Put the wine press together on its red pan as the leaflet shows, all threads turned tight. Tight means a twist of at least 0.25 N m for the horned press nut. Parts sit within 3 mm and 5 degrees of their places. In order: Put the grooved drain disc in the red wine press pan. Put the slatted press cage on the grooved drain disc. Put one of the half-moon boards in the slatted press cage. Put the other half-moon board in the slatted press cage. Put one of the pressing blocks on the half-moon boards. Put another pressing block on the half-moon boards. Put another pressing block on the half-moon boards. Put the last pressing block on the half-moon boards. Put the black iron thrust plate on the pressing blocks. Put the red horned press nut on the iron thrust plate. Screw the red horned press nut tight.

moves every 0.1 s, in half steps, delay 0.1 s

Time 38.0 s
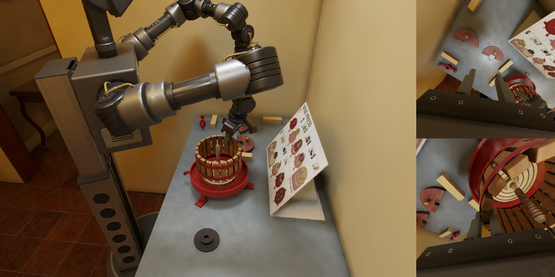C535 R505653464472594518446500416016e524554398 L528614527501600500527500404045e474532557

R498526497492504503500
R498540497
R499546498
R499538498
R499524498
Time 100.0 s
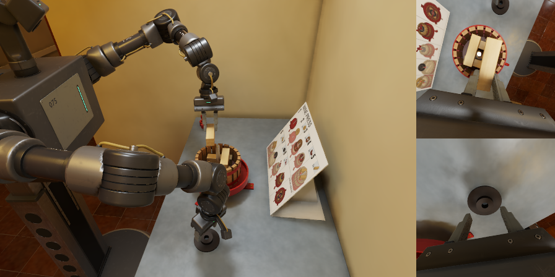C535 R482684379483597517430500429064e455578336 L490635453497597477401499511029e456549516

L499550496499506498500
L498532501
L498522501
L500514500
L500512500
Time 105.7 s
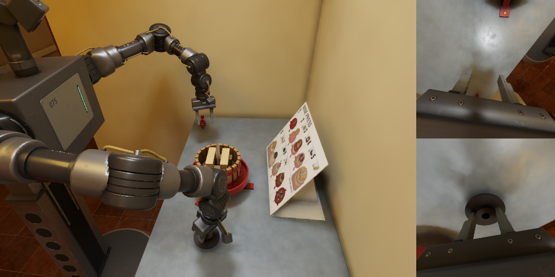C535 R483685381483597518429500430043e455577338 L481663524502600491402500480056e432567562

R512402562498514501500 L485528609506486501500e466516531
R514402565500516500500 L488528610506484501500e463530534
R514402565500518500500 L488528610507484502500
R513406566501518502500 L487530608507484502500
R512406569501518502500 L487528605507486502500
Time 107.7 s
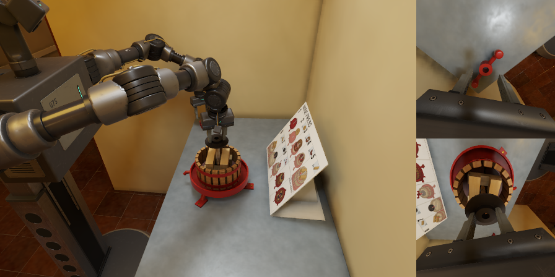C535 R495636445495597524402500479043e453557385 L475680570500600500409500459056e423578570

hold
R499498498
R499498498
hold
hold
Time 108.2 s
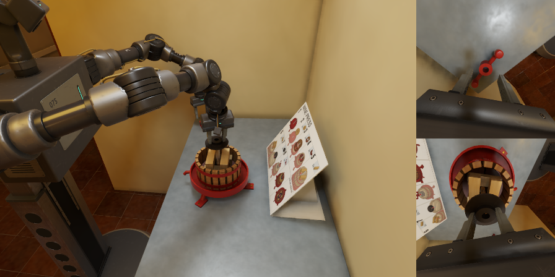C535 R495637445495597524402500479043e453557385 L475680570500600500409500459056e423578570

R500508497499502498500
R500518497
R500530497500502500500
R502536499
R500544500
R500548500
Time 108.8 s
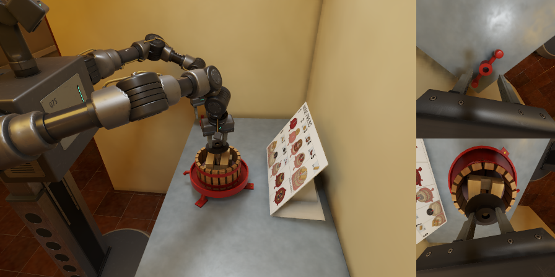C535 R496644445495597524402500480043e454563386 L475680570500600500409500459056e423578570

R499540498
R499528498
hold
hold
hold
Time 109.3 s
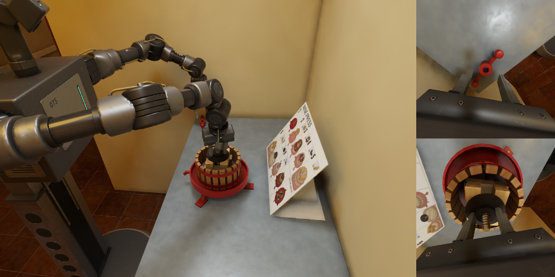C535 R496652445495597524402500480043e455567386 L475680570500600500409500459056e423578570

hold
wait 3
R499498498500500500511
hold
hold
hold
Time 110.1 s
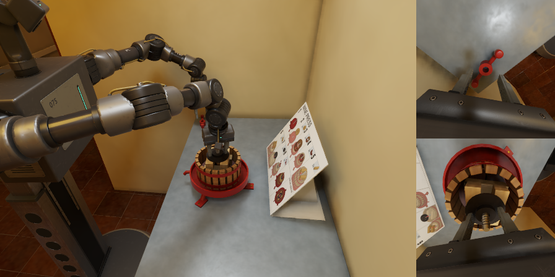C535 R496651445495597524402500480054e455567386 L475680570500600500409500459056e423578570

hold
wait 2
R498482501 L500514500
R497460500 L500532500
R496428495 L497548500
R487412487497504500500 L498554501
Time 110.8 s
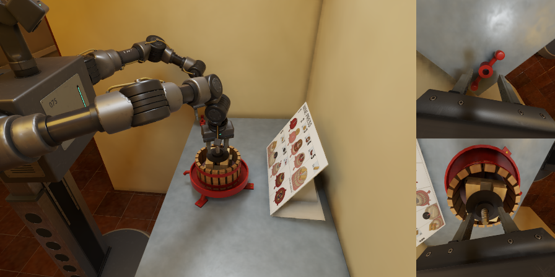C535 R495644445495597524402500480054e455562384 L475686570500600500409500459056e424581569

R460430460494512499500 L500546500
R429464433492520499500 L499532498500500500460
R414488414490524500500 L499514498500500500460
R412494411490526500500 L500502497502500499460
R410498412488526501500 L502498499500500497460
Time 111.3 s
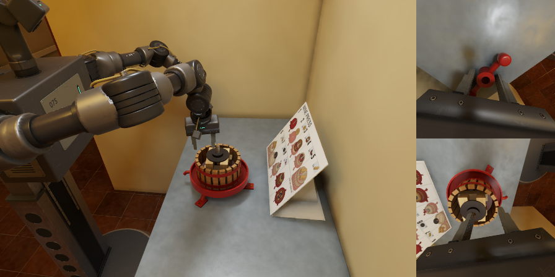C535 R480634429500598517400501497054e455552362 L475693570500600500409500459034e426586567

R408500416487526503500e491482422 L500500500499500498467
R408498416487524503500e483464435
R409498414487526503500e479462440
R409500411488526504500e479472443
R409500414489526506500
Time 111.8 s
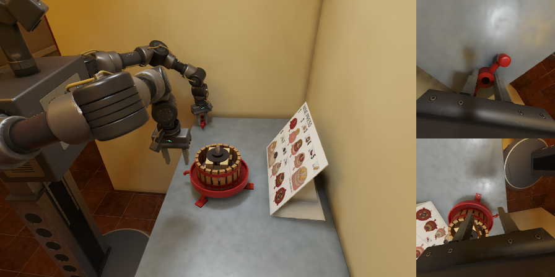C535 R455634405503600506402501521054e451546345 L475693570500600500409500459033e426586567

R418498422489522506500e480478455
R430498435491520504500e477464470
R449500453492514503500e482468483
R467500470495510504500e487482490
R483500485
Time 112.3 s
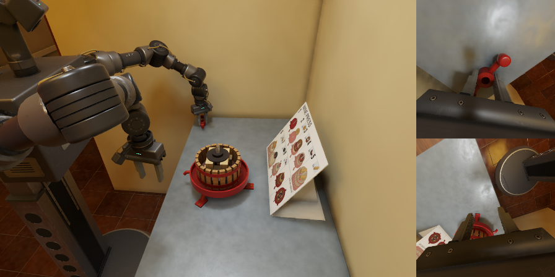C535 R442633393501600500406501533054e447539337 L475693570500600500409500459033e426586567

hold
R499500498498500501500
hold
hold
L500484500
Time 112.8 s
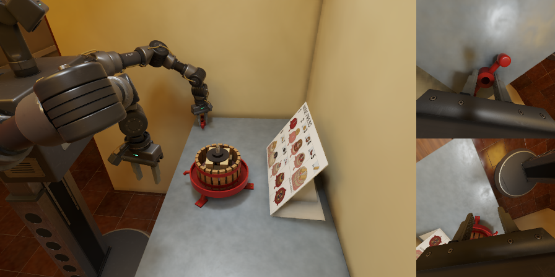C535 R442633392500600500406500534054e447539336 L475693570500600500409500459033e426586567

L501466492
R500500500 L506446465
L507436434
L512434410501498502500
L515438398e525464481
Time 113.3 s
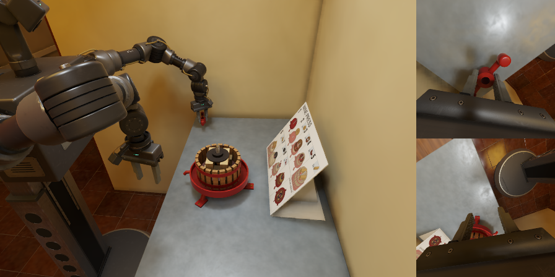C535 R442633392500600499406500534054e447539337 L477681559500600500409500458033e425579568

Re502498499 L517444397500498500500e531468474
L517446397500498500500e532468473
L514446396500496500500
L516444395
L514444396498498501500
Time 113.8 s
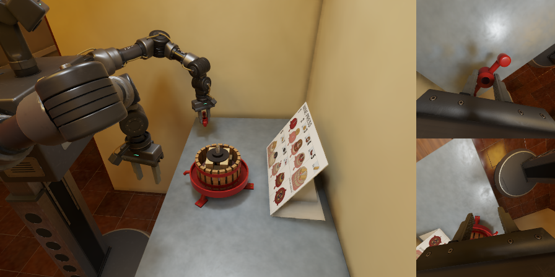C535 R442633392500600499406500534054e447539337 L481668534500600501410501456033e434571561

L516444395498498501500
L515446398
L515446398500498500500e544464439
L516444395500498500500e544448429
L516444395500496500500e541450426
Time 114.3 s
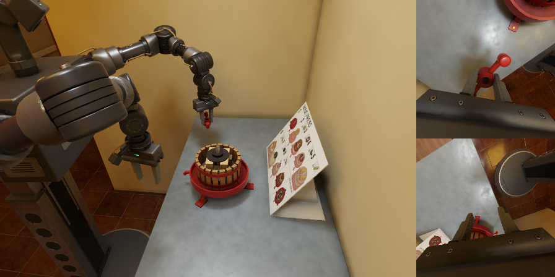C535 R442633392500600499406500534054e447539337 L486655508500600500411500454033e445563547

L516444395e537458426
L514446396500498500500e532454423
L515446398500498500500e528450415
L515444398500498500500e525452411
L514446396500498500500e520460411
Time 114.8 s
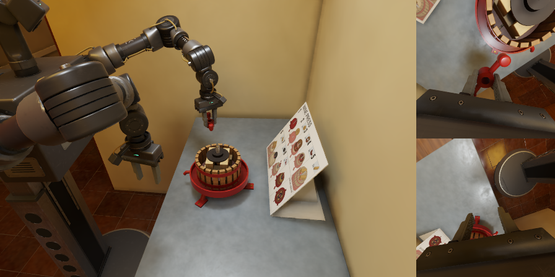C535 R442633392500600499406500534054e447539337 L490641482500600500412500452033e453551526

L514450393499498498500e516454402
L516460392499496498500e512460397
L517466391
L516476395500498500500
L514484403500498500500
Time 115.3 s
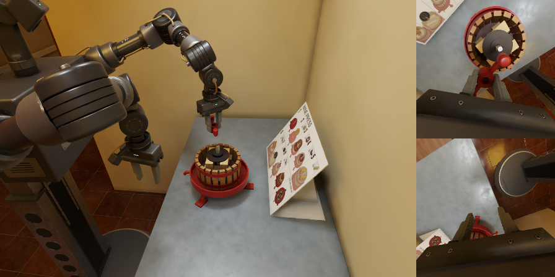C535 R442633392500600500406500534054e447539337 L494632455500600500413500450033e457544501

L509504430
R498500501 L506518458
L502522486
L500518497
L498514501
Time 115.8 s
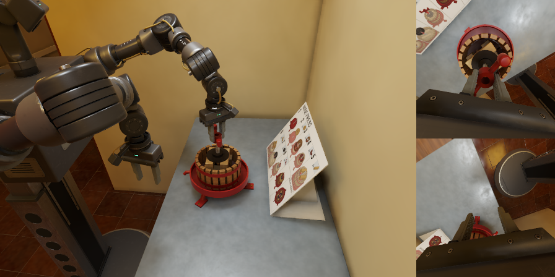C535 R442633392500600499406500534054e447539337 L496636444500600500414500449033e459547491

L498512501
L500506500
hold
hold
hold
hold
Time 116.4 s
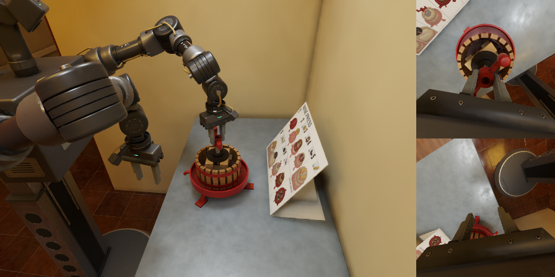C535 R442633392500600500406500534054e447539337 L496637444500600500414500449033e459549491

hold
L497496500
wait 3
L498504501500498500500
L498512501
L498516501
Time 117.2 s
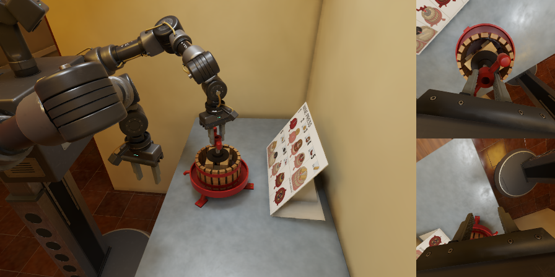C535 R442633392500600500406500534054e447539337 L496638445500600500414500449033e459549491

L498516501
L497514500
L499512498500506500500
L497506500501542502500
L496502501501580502500
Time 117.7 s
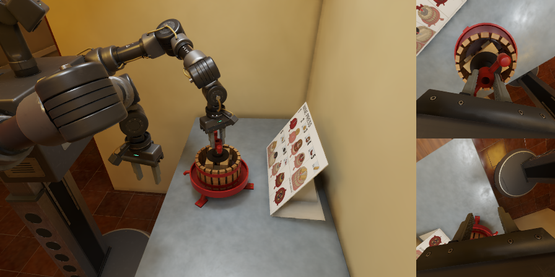C535 R442633392500600500406500534054e447539337 L496642445500600500409500458033e460551491

L496498501500602500500
L497498500500608500500
L497498500500608500500
L497500500500610500500
L497500500500608500500
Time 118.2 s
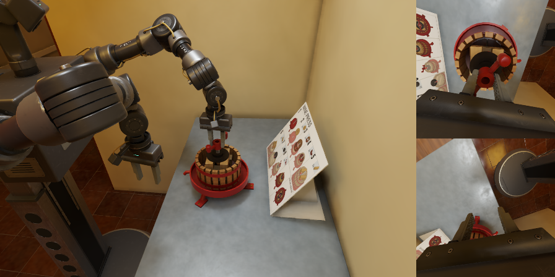C535 R442633392500600500406500534054e447539337 L496642445500600500411500546033e458546488

L498500501500604500500
L498498501500568500500
hold
hold
hold
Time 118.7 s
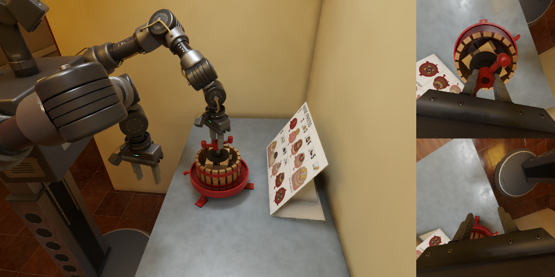C535 R442633392500600500406500534054e447539337 L496642445500600500443500582033e457543486

L497500500500500500513
hold
hold
L500500500
L501490502
L501474502
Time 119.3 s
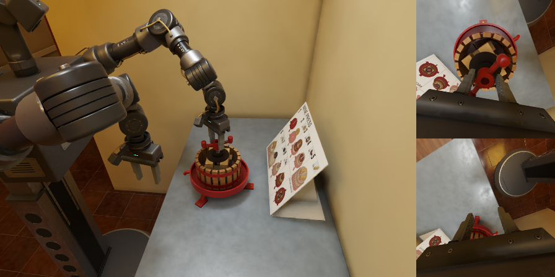C535 R442633392500600500406500534054e447539337 L495642445500600500443500582046e457543486

L498462517
L491464544
L491478567500500500460
L501494574500500500460
L521510554501500502460
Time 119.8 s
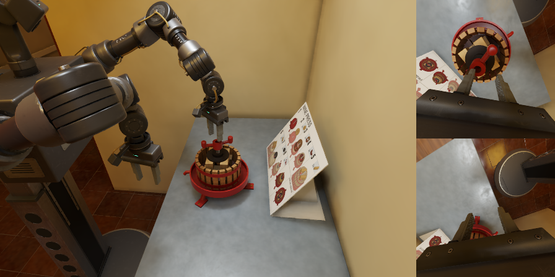C535 R442633392500600500406500534054e447539337 L494636454500600500443500582046e454537496

L546518520501500502460
L559518485500500500471
L559510465500498500500
L550502444502494499500
L536500422502486499500
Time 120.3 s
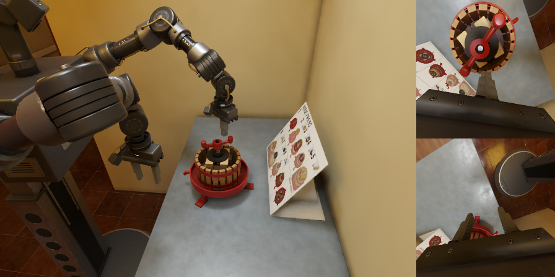C535 R442633392500600500406500534054e447539337 L506639455499600500443500582000e457544486

L510500404500480500500
L478502399499478498500
L442504411500478497500
L411502440500476497500
L395500484500476500500
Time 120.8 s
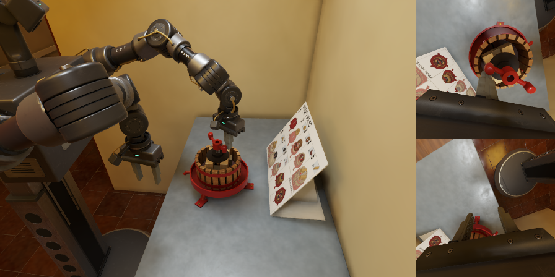C535 R442633392500600500406500534054e447539337 L502639432500600501429499571000e456546473

L394500526498476501500
L417500566498476501500e502474599
L446500594498476501500e499478607
L484502605498476501500
L527502605501476502500
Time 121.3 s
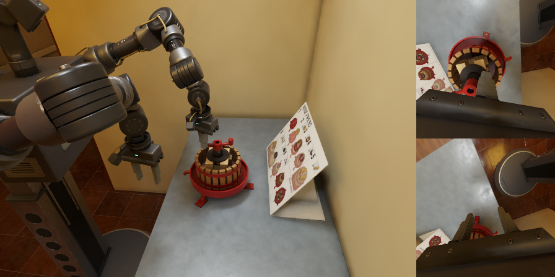C535 R442633392500600500406500534054e447539337 L482639444501600500416501554000e456541496

L566502583501476502500
L594502551501476502500
L604502508500476500500
L602502465500476500500
L578502428502476499500e515550388
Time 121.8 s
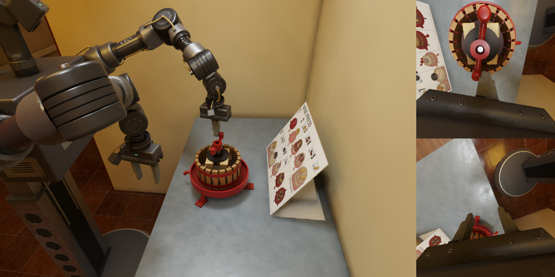C535 R442633392500600499406500534054e447539337 L501640458499600500406500535000e458547494

L548502401502476499500e507552377
L503502392502476499500
L461502396500476497500
L426502423500476497500
L400502458499476498500e501480534
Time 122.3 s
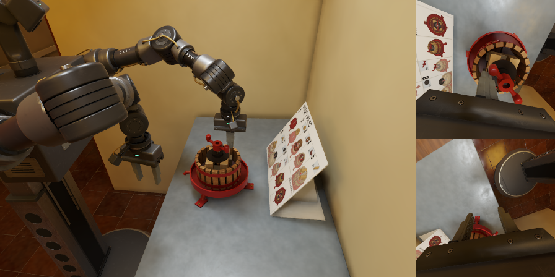C535 R442633392500600500406500534054e447539337 L505640434500600501401500515000e459554474

L394502503499476498500
L401500545498476501500
L427500579498476501500
L465500602498476501500
L500502606500476503500
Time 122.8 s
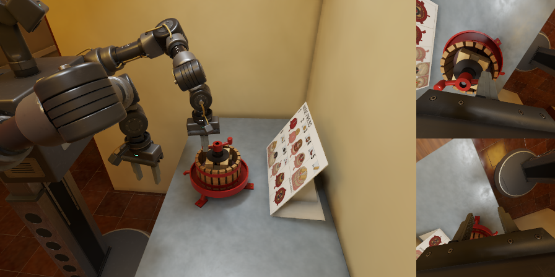C535 R442633392500600500406500534054e447539337 L482641441501600500400501494000e459550497

L531502590501478502500
L541502564501484502500
L538502536501490502500
L523502517501494502500
L510500507
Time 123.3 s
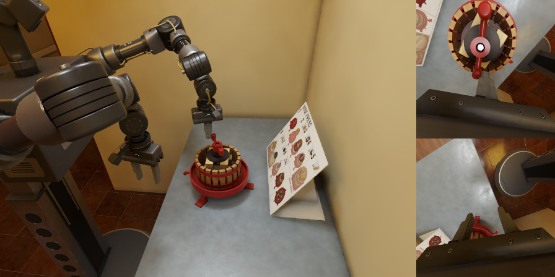C535 R442633392500600500406500534054e447539337 L489641458499600500402499479000e459551507

hold
hold
L517500502500496500500
L537500502500492500500
L567500492500486500500
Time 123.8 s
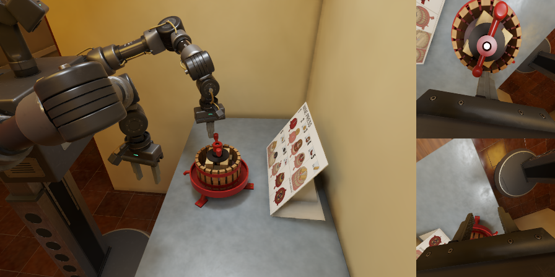C535 R442633392500600500406500534054e447539337 L492641459499600500403499477000e459552506

L586502474500482497500
L583502444500478497500
L564502416502476499500
L526502395500476500500
L486502393500476497500
